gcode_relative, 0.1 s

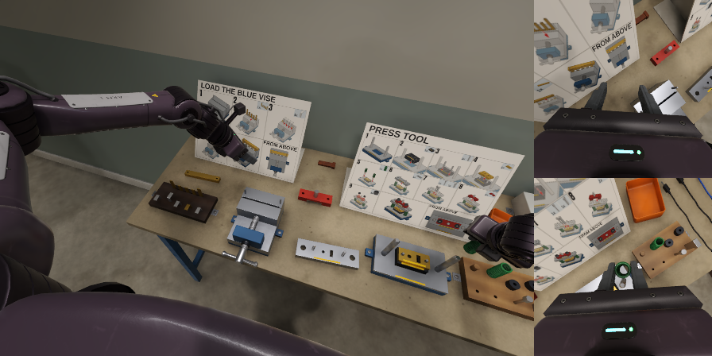R 527 -397 1037, 44 -24 -87, -49 -87 -1, 27. L 613 253 1043, 42 -35 -84, -64 -77 0, 57. Base. Camera 126 24 1618, 57 20 -80, 32 -95 0

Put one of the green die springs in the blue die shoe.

T1 G91 G1 X-3.8 Y23.0 Z11.1 A-0.3 B0.0 C4.4 S0.0
